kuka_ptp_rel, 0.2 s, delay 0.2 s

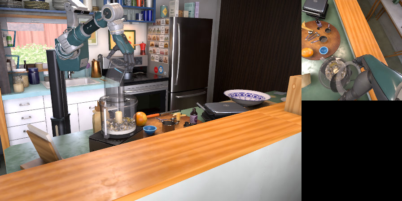R joints 110 61 -80 38 85 -107 -8, 501 -557 476, -42 25 -87, 88 -14 -46, 96, tips 15 -14 122, 22 106 124, 4 98 126, -12 97 122, -28 97 106. Torso joints 916. Base. Camera 753 -1623 612, -10 96 -27, 99 10 1

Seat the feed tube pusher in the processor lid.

PTP_REL {A1 0.00, A2 0.03, A3 0.00, A4 0.05, A5 0.01, A6 -0.01, A7 0.02}
GRIP(85.0)
